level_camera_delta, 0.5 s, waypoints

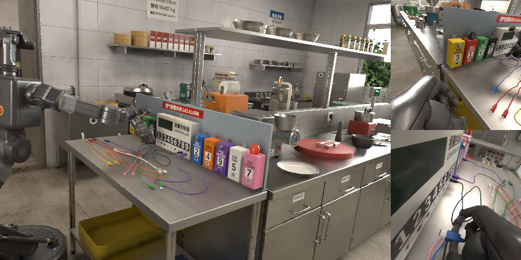R -234 480 1731, 30 93 22, 57 1 -82, 4, tips 19 33 107, 24 58 109, 7 45 62, -10 43 55, -22 42 50. L -722 392 2062, 27 74 -61, -91 0 -41, 13, tips 15 -27 124, 15 -66 125, 6 -44 74, -10 -41 66, -21 -39 59. Base. Camera 526, 1 21 98, 100 -6 0

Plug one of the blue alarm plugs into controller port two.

R520512516497509507496t503513493i498486491m500500500r500500500l500500500 L501500500500500501501t500500499i500499500m500500500r500500500l500500500 B500500500
